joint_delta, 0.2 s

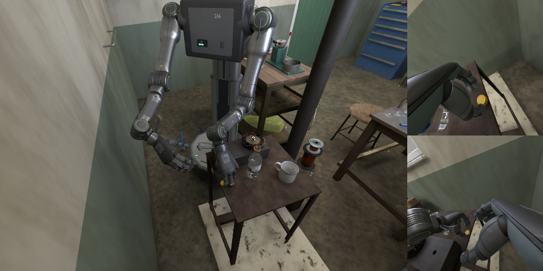R joints 55 -5 33 62 -74 -20, 684 133 914, -58 53 -62, 70 71 -6, 100, tips 18 -3 148, 25 115 150, 5 115 149, -15 116 145, -32 113 127. L joints 17 -1 85 -31 -79 55, 645 293 756, 0 0 -100, -64 -77 0, 44, tips 18 -25 148, 28 -87 149, 7 -87 149, -12 -48 79, -25 -46 71. Torso joints 825. Camera 1166 495 1561, -65 -37 -67, -45 89 -5

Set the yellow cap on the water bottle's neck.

R500500499500500500501t500500501m500500500r500500500l499502499 L499500482498517510501t500500500i500500500r500501500l500500500
